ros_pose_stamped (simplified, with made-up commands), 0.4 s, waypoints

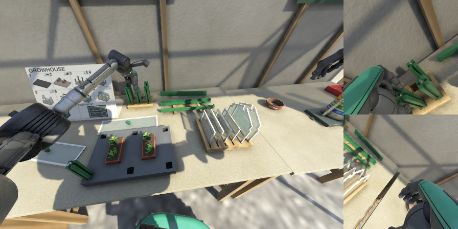R 523 -439 312, 0 0 -100, 94 34 0, 64, tips 15 7 124, 21 86 126, 4 86 125, -13 86 122, -27 89 109. L 705 289 137, 0 1 -100, -97 -24 0, 19, tips 14 -23 125, 15 -71 126, 7 -43 74, -10 -40 66, -22 -39 60. Base. Head 7 37. Camera 144 10 493, 71 9 -70, 12 -99 -2
right_pose: {position: {x: 0.5226, y: -0.4388, z: 0.3121}, orientation: {x: 0.574, y: 0.819, z: -0.001, w: 0.002}}
right_gripper: {position: 0.0642}
right_thumb: {thumb_x: 0.0152, thumb_y: 0.0068, thumb_z: 0.1245}
right_index: {index_x: 0.0208, index_y: 0.0861, index_z: 0.1256}
right_middle: {middle_x: 0.0041, middle_y: 0.0860, middle_z: 0.1254}
right_ring: {ring_x: -0.0125, ring_y: 0.0864, ring_z: 0.1218}
right_little: {little_x: -0.0272, little_y: 0.0891, little_z: 0.1092}
left_pose: {position: {x: 0.7050, y: 0.2893, z: 0.1372}, orientation: {x: -0.789, y: 0.615, z: 0.004, w: 0.001}}
left_gripper: {position: 0.0191}
left_thumb: {thumb_x: 0.0145, thumb_y: -0.0228, thumb_z: 0.1248}
left_index: {index_x: 0.0154, index_y: -0.0708, index_z: 0.1255}
left_middle: {middle_x: 0.0066, middle_y: -0.0430, middle_z: 0.0737}
left_ring: {ring_x: -0.0100, ring_y: -0.0403, ring_z: 0.0660}
left_little: {little_x: -0.0216, little_y: -0.0388, little_z: 0.0595}
base: {forward: 0.0000, left: 0.0000, turn_left: 0.000}
head: {pan: 0.116, tilt: 0.641}

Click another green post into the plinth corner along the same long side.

right_pose: {position: {x: 0.5225, y: -0.4387, z: 0.3122}, orientation: {x: 0.574, y: 0.819, z: -0.001, w: 0.002}}
right_thumb: {thumb_x: 0.0153, thumb_y: 0.0066, thumb_z: 0.1245}
right_index: {index_x: 0.0208, index_y: 0.0866, index_z: 0.1256}
right_middle: {middle_x: 0.0041, middle_y: 0.0861, middle_z: 0.1255}
right_ring: {ring_x: -0.0125, ring_y: 0.0866, ring_z: 0.1218}
right_little: {little_x: -0.0271, little_y: 0.0885, little_z: 0.1091}
left_pose: {position: {x: 0.7050, y: 0.2890, z: 0.1346}, orientation: {x: -0.789, y: 0.614, z: 0.004, w: 0.002}}
left_gripper: {position: 0.0129}
left_thumb: {thumb_x: 0.0155, thumb_y: -0.0298, thumb_z: 0.1248}
left_index: {index_x: 0.0154, index_y: -0.0658, index_z: 0.1255}
left_middle: {middle_x: 0.0066, middle_y: -0.0431, middle_z: 0.0739}
left_ring: {ring_x: -0.0100, ring_y: -0.0403, ring_z: 0.0661}
left_little: {little_x: -0.0214, little_y: -0.0388, little_z: 0.0596}
